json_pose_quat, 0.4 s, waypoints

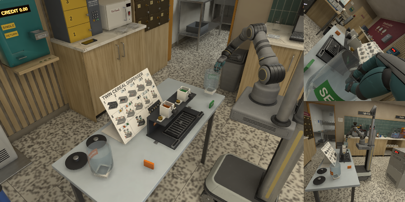R 401 -185 191, 9 33 -94, 23 91 34, 0, tips 12 36 103, 17 44 105, 2 45 105. Base. Camera -25 1184 887, 48 -66 -57, -81 -59 -1
{"arm": {"position": [0.401, -0.185, 0.191], "rotation": [0.024, 0.120, 0.977, 0.173], "gripper": 0.000, "thumb": [0.012, 0.036, 0.103], "index": [0.017, 0.044, 0.105], "middle": [0.002, 0.045, 0.105]}, "base": [0.000, 0.000, 0.000]}

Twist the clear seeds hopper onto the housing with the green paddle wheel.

{"arm": {"position": [0.398, -0.172, 0.321], "rotation": [-0.024, 0.138, 0.980, 0.141], "thumb": [0.019, 0.070, 0.082], "index": [0.016, 0.019, 0.090], "middle": [0.004, 0.032, 0.097]}}
